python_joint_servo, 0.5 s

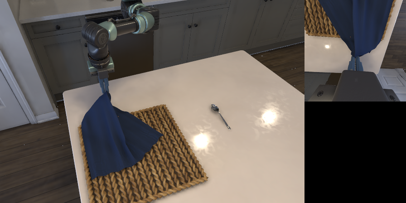R joints -1 102 84 59 -105 -106 -58, 493 -256 125, -15 1 -99, -6 -100 -1, 2. Torso joints 537. Camera 1150 -335 666, -67 28 -69, 38 93 1
arm.servo_j([-0.024, 1.774, 1.469, 1.035, -1.824, -1.850, -1.008])
arm.gripper.move(0.002)
torso.move(0.537)

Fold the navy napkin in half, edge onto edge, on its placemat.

arm.servo_j([-0.394, 1.697, 1.410, 1.253, -1.883, -1.769, -0.764])
arm.gripper.move(0.000)
